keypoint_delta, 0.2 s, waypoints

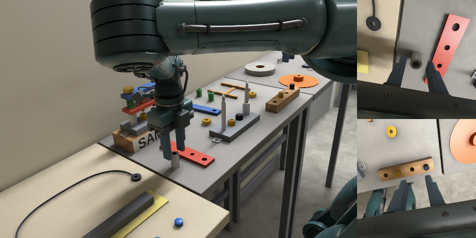R 346 305 1010, 0 100 0, 67 0 75, 33. L -41 408 640, 0 100 0, 66 0 75, 38. Base. Camera 456, -3 45 89, 100 7 0

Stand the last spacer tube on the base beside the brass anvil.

R500500500497500496503500503 L500507500500500500500500500 B500500500
